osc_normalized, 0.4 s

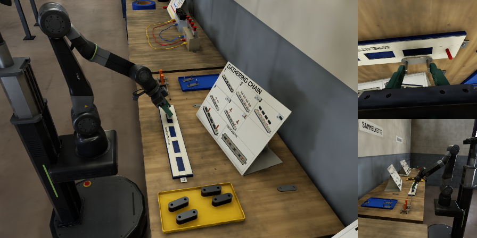R 438 -5 70, 51 0 -86, 1 100 0, 57. Base. Camera 301 -1015 793, 14 78 -61, 98 -17 0

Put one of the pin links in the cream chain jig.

[-0.012, 0.019, -0.142, 0.091, 0.088, 0.000, 0.15, 0.000, 0.000, 0.000]
